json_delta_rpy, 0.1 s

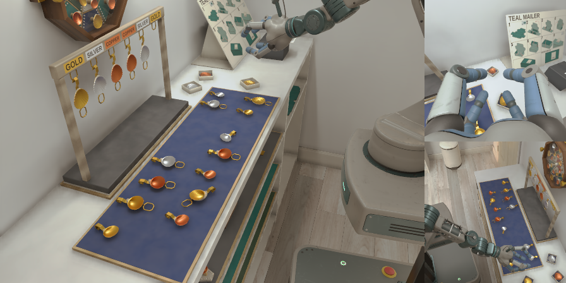R 478 -441 198, 79 -45 -42, -61 -46 -64, 53, tips 0 -36 158, 36 0 157, 0 36 157, -36 0 157. Base. Camera 287 772 631, 22 -79 -57, -97 -26 -2

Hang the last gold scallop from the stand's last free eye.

{"arm": {"position": {"x": -2.7, "y": 5.3, "z": -4.6}, "rotation": {"roll": 0.7, "pitch": 3.5, "yaw": 0.5}}}
